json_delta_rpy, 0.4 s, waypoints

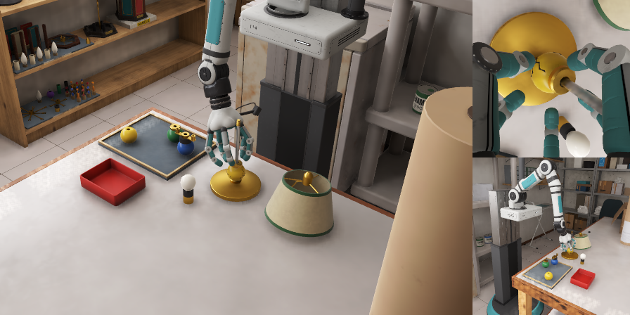R 505 135 89, 18 45 -88, 98 -10 15, 64, tips 0 -40 146, 38 -12 146, 24 32 147, -23 33 147, -38 -12 147. Base. Camera 1581 910 1005, -67 -48 -57, -60 80 4

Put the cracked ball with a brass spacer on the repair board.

{"arm": {"position": {"x": 5.8, "y": 13.5, "z": -27.2}, "rotation": {"roll": 0.0, "pitch": -0.1, "yaw": -0.1}, "grip": 0.36, "thumb": {"thumb_x": 0.0, "thumb_y": 4.0, "thumb_z": 0.0}, "index": {"index_x": -4.0, "index_y": 1.0, "index_z": 0.0}, "middle": {"middle_x": -3.0, "middle_y": -4.0, "middle_z": 0.0}, "ring": {"ring_x": 3.0, "ring_y": -5.0, "ring_z": 0.0}, "little": {"little_x": 5.0, "little_y": 1.0, "little_z": 0.0}}}
